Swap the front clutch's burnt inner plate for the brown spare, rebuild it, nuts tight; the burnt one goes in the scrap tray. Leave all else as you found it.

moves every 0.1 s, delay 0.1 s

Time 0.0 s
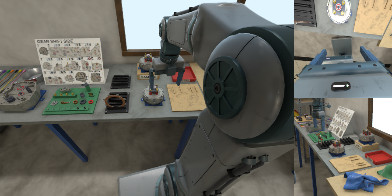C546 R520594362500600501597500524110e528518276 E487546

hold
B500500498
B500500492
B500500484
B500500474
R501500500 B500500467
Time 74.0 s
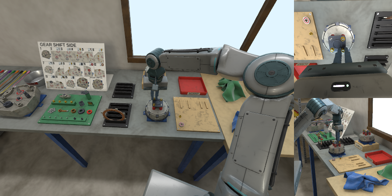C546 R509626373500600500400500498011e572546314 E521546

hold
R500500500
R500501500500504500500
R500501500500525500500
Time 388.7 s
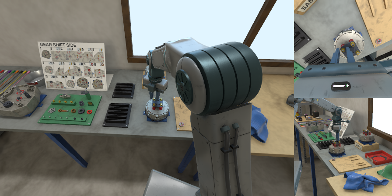C546 R509626373500600501595500469021e526531294 E521546

R499500499500440500500
R500500499500440500500
R501500500500440500500
R500500500500440500500
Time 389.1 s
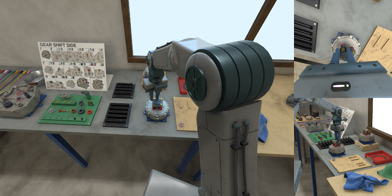C546 R509626373500600501584500555021e531531295 E521546

R500500500501440500500
R500499500501440500500
R501499500500440499500
R501500500500440499500e507501503
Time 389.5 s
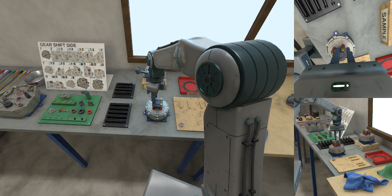C546 R509626373500600501510499600021e536530296 E521546

R500500500500440500500
R499500499500440500500
R501500500500444500500
R500500500500450500500
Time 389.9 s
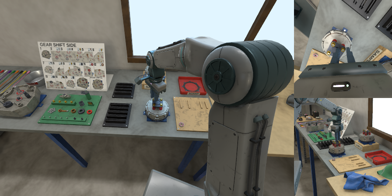C546 R509626373500600501430499571021e540531298 E521546

R500500500500465500479
R500500500500484500500
R500500500500496500500
hold
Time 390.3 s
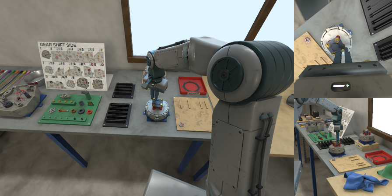C546 R509626373500600501411499545009e542531299 E521546

R500500499500513500500
R500500499500535500500
R500500499500551500500
R500500500500557500500
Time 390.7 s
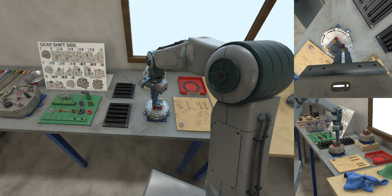C546 R509626373500600501439499579009e539531298 E521546

R500500500500557500500
R500500500500557501500
R500500500500557501500e487499495
R500500500500557500500
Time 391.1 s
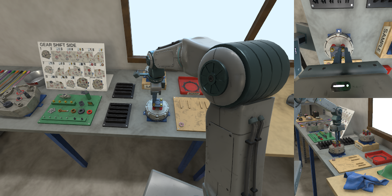C546 R509626373499600501519499598009e535530296 E521546

R500500500500557500500
R500500500500557500500
R500500500500557500500
R500500500500557500500
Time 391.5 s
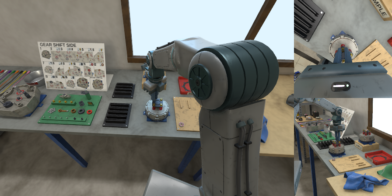C546 R509626373500600501586499551009e530530295 E521546

R500500500500556501500
R500500500500556501500
R500500500500557500500
R500500500500557500500
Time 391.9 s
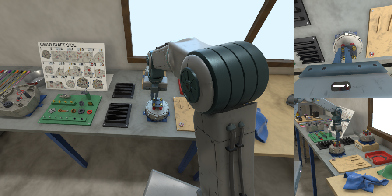C546 R509626373500600501595500469009e526531294 E521546

R500500500500557500500
R500500500500557501500e486502497
R500499500500557501500
R500499500500557500500
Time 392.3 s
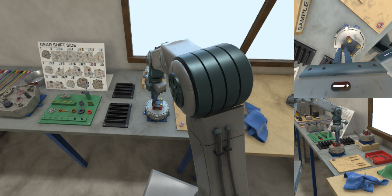C546 R509626373500600501540501408009e521532292 E521546

R500499500500552500500
R500499500500545500500
R500499500500531500500
R500499500500515500500
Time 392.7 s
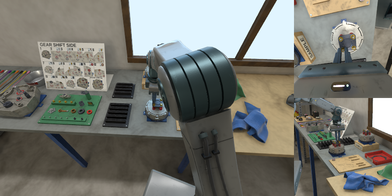C546 R509626373500600501478501403010e517533292 E521546

hold
hold
R501499500500500500511
hold
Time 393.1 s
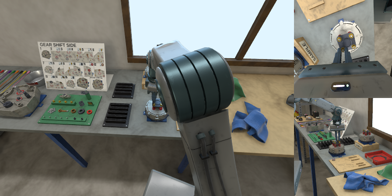C546 R509626373500600501474501403015e517533292 E521546

hold
hold
hold
R502494499500497500500
R507489499500492500500
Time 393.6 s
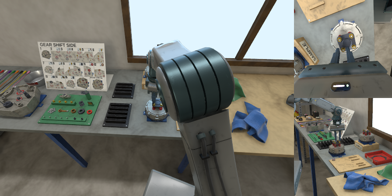C546 R510625373500600501475501403021e517532291 E521546

R517491499500480501500
R525498499500470500500
R521506500500476500500
R510511499500487500500
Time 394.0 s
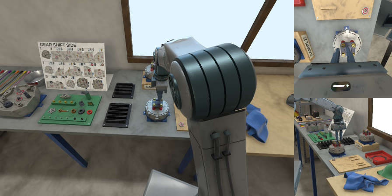C546 R518623373500600501508501400021e523530291 E521546

R502509500500495500500
R501503500500499500479
hold
hold
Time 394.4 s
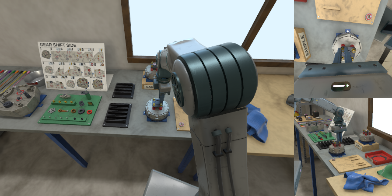C546 R518626372500600501513501401009e523531292 E521546

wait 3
R500500500500519500500
R500500500500536500500
R500500500500538500500
R500500500500531500500e489503498
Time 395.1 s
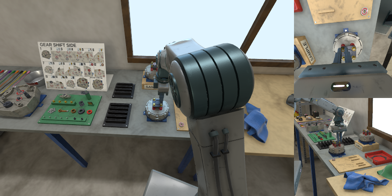C546 R518626372500600501480501402010e521531291 E521546

R500500500500518500500
R500500500500507500500
hold
hold
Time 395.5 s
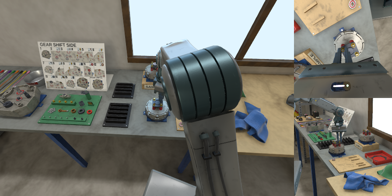C546 R518626372499600501459501409010e519532291 E521546

hold
hold
hold
R500501500
hold
hold
R500501500500500500511
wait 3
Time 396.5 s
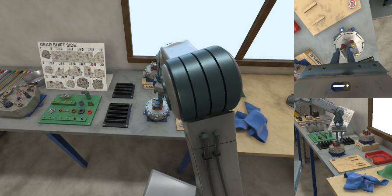C546 R518626372499600501459501409021e519532291 E521546

R500496500
R500490500500499500500
R503489498500494500500
R508493493500488500500
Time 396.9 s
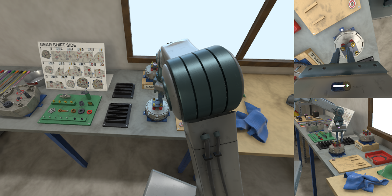C546 R518623372500600501460501408021e520531290 E521546

R516497486500478500516
R524499478500466500500
R531499471500458500500
R535499468500453500500
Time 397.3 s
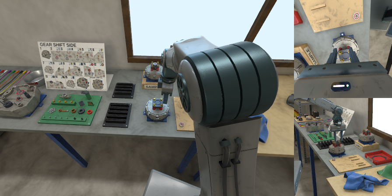C546 R526622365499600501499501400037e529526283 E521546

R535502468500450500500
R533505470499450500500
R527512475499450499500
R520522481500450499500
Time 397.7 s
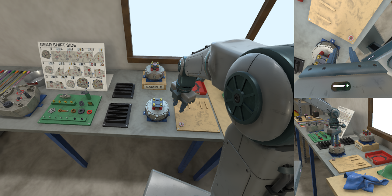C546 R541624352499600500566501425037e539522275 E521546

R512531488500452500500
R506538495500455500500
R502536499500465500500
R500528500500481500500
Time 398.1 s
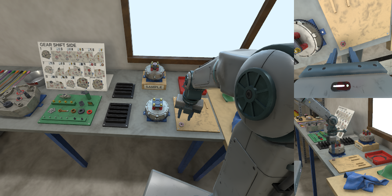C546 R546638348500600500599500484037e539523281 E521546

R500517500500493500500
R500507500
hold
hold
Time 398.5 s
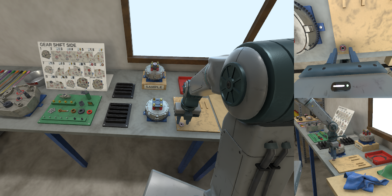C546 R546644348500600500600500495037e539525284 E521546

hold
R500504500
R500509500
R500511500
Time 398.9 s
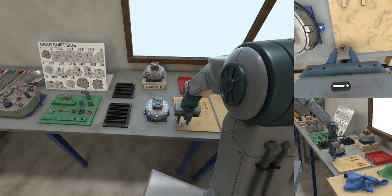C546 R545645348500600500600500494037e538525286 E521546

R499510500e494504507
hold
hold
hold
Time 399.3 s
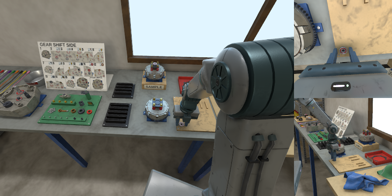C546 R545648348500600500600500494037e537526287 E521546

R501500500500500500463
hold
hold
hold
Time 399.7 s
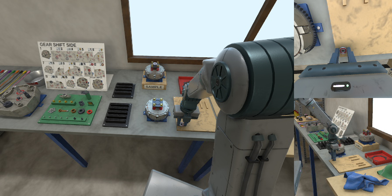C546 R545648348500600500600500494025e537526287 E521546

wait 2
R500490500
R500479500
R500465500
R499456501
